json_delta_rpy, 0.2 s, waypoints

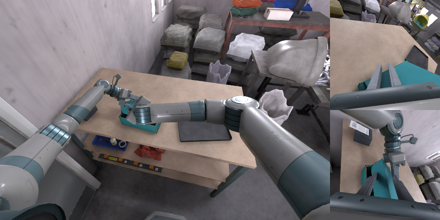R 645 267 152, 64 47 -60, 76 -45 47, 60. L 763 249 86, 35 -69 -63, -47 -71 52, 23. Base. Camera 134 14 739, 65 9 -75, 14 -99 0

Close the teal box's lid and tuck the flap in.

{"right": {"position": {"x": -6.9, "y": -1.3, "z": -37.5}, "rotation": {"roll": 0.2, "pitch": 3.4, "yaw": -1.7}}, "left": {"position": {"x": -1.4, "y": 0.6, "z": -2.0}, "rotation": {"roll": 0.1, "pitch": 0.3, "yaw": 0.4}}, "base": {"forward": 0.2, "left": 0.6, "turn_left": 0.0}}
